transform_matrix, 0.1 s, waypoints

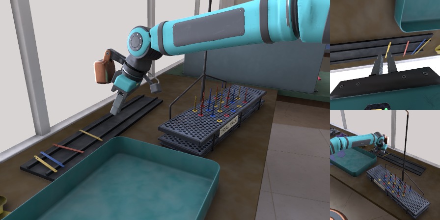R 815 188 121, 35 26 -90, -52 85 4, 13. Base. Camera 189 600 438, 65 -65 -39, -70 -72 2
matrix: -0.779 -0.522 0.347 0.815 -0.456 0.852 0.257 0.188 -0.429 0.042 -0.902 0.121; gripper: 0.013
base: 0.000 0.000 0.000

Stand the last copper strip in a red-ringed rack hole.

matrix: -0.890 -0.448 0.088 0.856 -0.443 0.894 0.070 0.304 -0.110 0.024 -0.994 0.077
